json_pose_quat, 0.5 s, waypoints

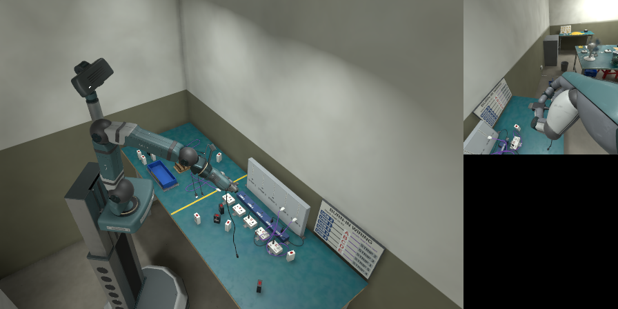R 592 -30 640, 52 48 -71, 60 -79 -9, 4, tips 16 33 106, 18 59 110, 6 45 62. Base. Camera 686 -979 1617, -9 76 -65, 99 12 1
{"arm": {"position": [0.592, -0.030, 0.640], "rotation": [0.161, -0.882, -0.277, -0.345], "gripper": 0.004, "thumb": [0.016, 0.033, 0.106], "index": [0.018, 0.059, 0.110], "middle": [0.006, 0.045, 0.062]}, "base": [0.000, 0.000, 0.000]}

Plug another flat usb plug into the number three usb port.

{"arm": {"position": [0.567, -0.108, 0.642], "rotation": [0.111, -0.886, -0.219, -0.394], "gripper": 0.000, "thumb": [0.019, 0.057, 0.090], "index": [0.024, 0.033, 0.088]}}
